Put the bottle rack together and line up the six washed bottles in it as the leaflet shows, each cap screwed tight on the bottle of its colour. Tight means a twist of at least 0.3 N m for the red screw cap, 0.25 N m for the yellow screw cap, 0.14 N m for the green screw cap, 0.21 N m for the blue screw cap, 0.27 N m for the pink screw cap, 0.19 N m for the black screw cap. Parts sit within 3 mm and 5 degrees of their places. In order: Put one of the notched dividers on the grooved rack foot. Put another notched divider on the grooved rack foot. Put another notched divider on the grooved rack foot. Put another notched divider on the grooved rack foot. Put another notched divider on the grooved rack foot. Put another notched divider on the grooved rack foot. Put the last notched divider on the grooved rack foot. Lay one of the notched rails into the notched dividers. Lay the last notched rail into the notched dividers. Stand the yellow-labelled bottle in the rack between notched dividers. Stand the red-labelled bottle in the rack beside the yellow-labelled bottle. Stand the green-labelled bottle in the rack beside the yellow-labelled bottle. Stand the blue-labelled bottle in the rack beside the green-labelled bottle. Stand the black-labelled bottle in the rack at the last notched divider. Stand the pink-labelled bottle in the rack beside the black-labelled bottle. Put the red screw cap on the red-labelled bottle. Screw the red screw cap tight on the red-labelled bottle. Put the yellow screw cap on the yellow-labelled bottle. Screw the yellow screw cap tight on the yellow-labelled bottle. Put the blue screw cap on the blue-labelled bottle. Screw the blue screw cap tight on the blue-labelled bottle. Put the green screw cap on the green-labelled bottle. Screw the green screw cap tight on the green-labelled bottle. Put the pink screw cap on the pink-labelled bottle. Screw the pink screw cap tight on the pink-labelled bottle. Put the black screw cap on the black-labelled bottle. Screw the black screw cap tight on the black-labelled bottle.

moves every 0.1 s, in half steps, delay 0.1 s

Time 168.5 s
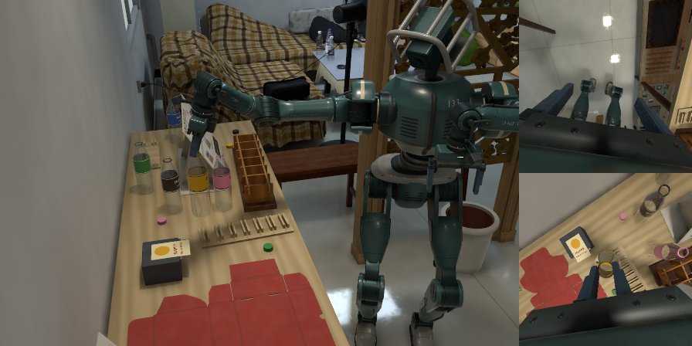C529 R451657569471596500506502600025e499646623 L625677535500600499401500515110e699633543

R594488458497480500500e498484525
R602512477499480498500e496500541
R602534495499478498500e494514553
R600544508499478498500
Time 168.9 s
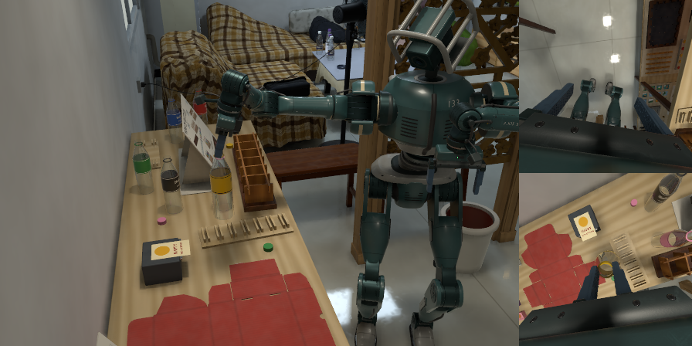C529 R472661565471595494491503600025e499645631 L625677535500600500401500515110e699633543

R600548514500480497500
R601548515502480499500
R601546515502480499500
R602544517502480499500
